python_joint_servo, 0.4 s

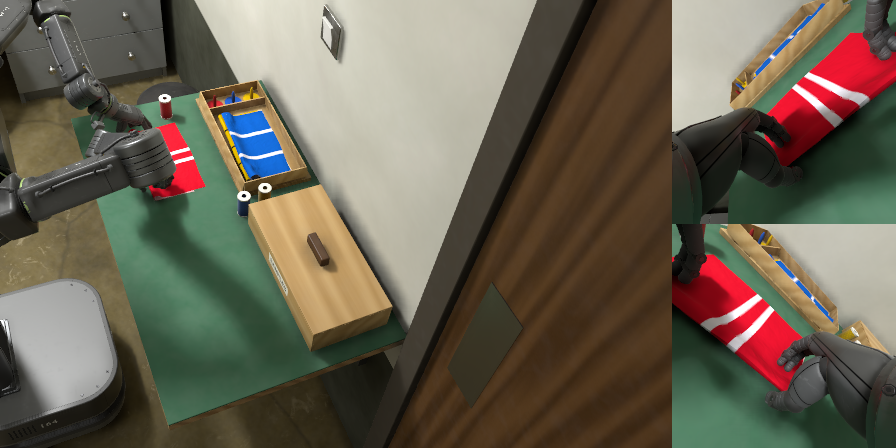R joints 110 9 -126 125 -129 70 -53, 414 5 14, 0 0 -100, 100 3 0, 36, tips 13 15 104, 20 64 105, 5 64 105, -9 34 56, -18 33 49. L joints 103 57 -128 140 34 -70 101, 410 181 14, 0 0 -100, -100 -2 0, 36, tips 13 -15 105, 20 -64 105, 5 -64 105, -8 -34 56, -18 -33 50. Torso joints 623. Base. Camera 229 -1163 1335, 33 53 -78, 91 -41 11
right.servo_j([1.915, 0.166, -2.205, 2.180, -2.251, 1.224, -0.928])
right.gripper.move(0.036)
right.move_thumb(0.013, 0.015, 0.104)
right.move_index(0.020, 0.064, 0.105)
right.move_middle(0.005, 0.064, 0.105)
right.move_ring(-0.009, 0.034, 0.056)
right.move_little(-0.018, 0.033, 0.049)
left.servo_j([1.805, 0.987, -2.230, 2.450, 0.587, -1.219, 1.762])
left.gripper.move(0.036)
left.move_thumb(0.013, -0.015, 0.105)
left.move_index(0.020, -0.064, 0.105)
left.move_middle(0.005, -0.064, 0.105)
left.move_ring(-0.008, -0.034, 0.056)
left.move_little(-0.018, -0.033, 0.050)
torso.move(0.623)
base.move(0.000, 0.000, 0.000)

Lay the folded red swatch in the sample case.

right.servo_j([1.914, 0.167, -2.206, 2.175, -2.251, 1.220, -0.933])
right.gripper.move(0.029)
right.move_thumb(0.013, 0.020, 0.104)
right.move_index(0.020, 0.059, 0.105)
right.move_middle(0.005, 0.060, 0.105)
right.move_ring(-0.009, 0.034, 0.055)
right.move_little(-0.017, 0.032, 0.050)
left.servo_j([1.807, 0.989, -2.230, 2.447, 0.589, -1.214, 1.757])
left.gripper.move(0.028)
left.move_thumb(0.013, -0.020, 0.105)
left.move_index(0.020, -0.059, 0.105)
left.move_middle(0.005, -0.059, 0.105)
left.move_ring(-0.008, -0.034, 0.055)
left.move_little(-0.018, -0.033, 0.049)
